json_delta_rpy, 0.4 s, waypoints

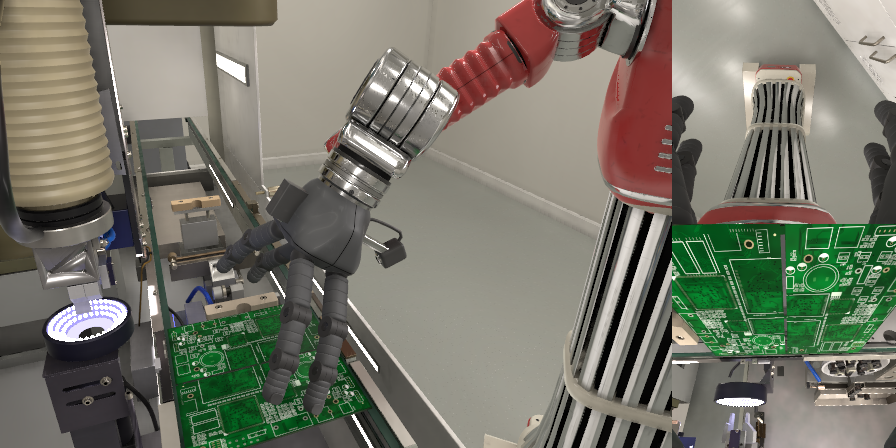R 556 -470 167, 40 -41 -82, 71 70 0, 126, tips 18 -98 130, 18 97 132, -18 97 132, -18 -97 132. L 398 -27 353, 0 0 -100, 0 -100 0, 126, tips 18 74 147, 18 -74 147, -18 -74 147, -18 74 147. Camera 857 -271 434, -85 -34 -41, -38 92 2

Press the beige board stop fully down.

{"right": {"position": {"x": 15.1, "y": -15.4, "z": -32.0}, "rotation": {"roll": 0.2, "pitch": 0.3, "yaw": 0.7}, "thumb": {"thumb_x": 0.0, "thumb_y": 0.1, "thumb_z": -0.3}, "index": {"index_x": 0.0, "index_y": 0.6, "index_z": -0.3}, "middle": {"middle_x": 0.0, "middle_y": 0.4, "middle_z": -0.2}, "ring": {"ring_x": 0.0, "ring_y": -0.6, "ring_z": -0.3}}, "left": {"position": {"x": 0.1, "y": -0.1, "z": 0.2}}}
